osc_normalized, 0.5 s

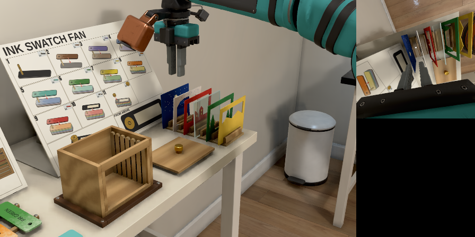R 983 127 957, 0 0 -100, -95 -30 0, 18. Camera 109 659 1247, 79 -48 -38, -53 -85 -1

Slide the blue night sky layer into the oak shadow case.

[0.031, -0.018, -0.121, 0.000, 0.002, 0.026, 0.67]
